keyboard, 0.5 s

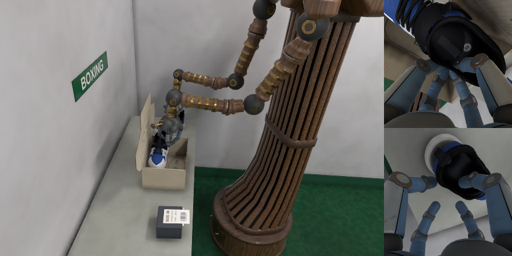R -91 933 1724, -13 94 -31, -74 -30 -60, 59, tips 0 -42 179, 41 0 179, 0 37 179, -38 0 179. L -79 869 1258, -7 100 5, -98 -7 18, 4, tips 0 18 179, 12 -2 180, 1 -5 177, -7 4 178. Base. Camera 1827, 3 52 85, 100 -6 0

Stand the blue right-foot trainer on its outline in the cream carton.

R> a1 r64 s5 i1 q9 thumb 0 4 0 index -2 0 0 L> a5 f56 s2 x4
